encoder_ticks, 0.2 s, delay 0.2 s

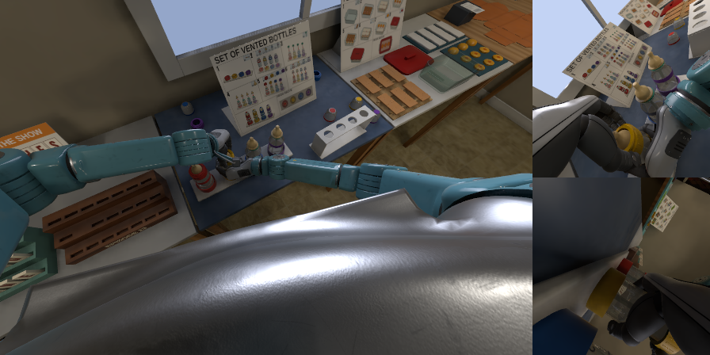R joints 32 19 -71 71 -18 16 -30, 465 54 62, 85 45 -27, -47 88 0, 14, tips 15 28 122, 20 62 123, 4 53 124. L joints 69 26 -98 108 26 -69 78, 434 33 135, -1 0 -100, -95 31 1, 46, tips 16 -13 124, 21 -75 125, 4 -75 125. Torso joints 412. Base. Camera 95 -16 646, 41 -10 -91, -25 -97 0
2408,2261,1243,2851,1843,2229,1702,14,15,28,122,20,62,123,4,53,124,2829,2349,937,3282,2349,1264,2936,46,16,-13,124,21,-75,125,4,-75,125,412,0,0,2048

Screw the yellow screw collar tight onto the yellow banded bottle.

2410,2264,1241,2856,1843,2228,1703,0,17,49,116,20,52,120,5,48,122,2992,2391,771,3202,2677,1695,2393,32,16,-33,122,21,-64,123,4,-69,123,411,0,0,2048
